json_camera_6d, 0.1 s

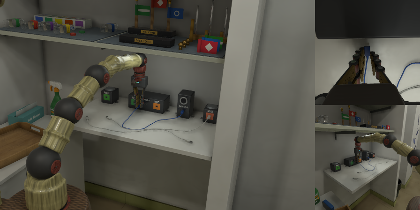R -109 -5 1929, -3 90 43, 94 17 -28, 15. Base. Camera 770, 5 -93 -37
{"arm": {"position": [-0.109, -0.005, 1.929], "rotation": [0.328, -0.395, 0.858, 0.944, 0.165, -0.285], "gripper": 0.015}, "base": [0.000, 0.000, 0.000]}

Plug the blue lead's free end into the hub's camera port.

{"arm": {"position": [-0.091, -0.003, 1.927], "rotation": [0.335, -0.390, 0.857, 0.942, 0.162, -0.295], "gripper": 0.000}, "base": [0.000, 0.000, 0.000]}
